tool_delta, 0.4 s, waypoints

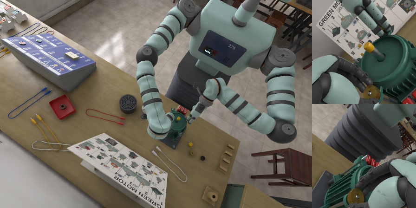R 148 684 241, 0 100 0, 71 0 70, 21, tips 13 22 105, 20 56 106, 5 56 105. L 279 685 275, 0 100 0, 51 0 86, 19, tips 13 -24 105, 20 -55 105, 5 -56 105. Base. Camera 1659, 13 89 44, 99 -15 0

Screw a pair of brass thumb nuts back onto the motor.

R500500501501500560482t502519493i499491497m500493497 L500500501500500560483t501480494i499509497m500509497 B500500500
